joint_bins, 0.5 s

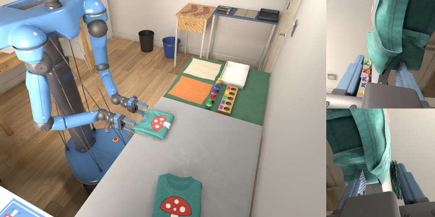R joints -51 -22 105 -91 -51 6, 431 -55 6, 100 0 -7, 7 0 100, 57. L joints -40 -28 109 -94 -40 9, 433 107 6, 100 1 -7, -7 0 -100, 57. Torso joints 574. Base. Camera 934 -771 958, -29 67 -68, 92 40 1

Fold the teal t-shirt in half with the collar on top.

128 126 137 127 128 123 108 128 126 138 129 128 122 106 128 128 128 128
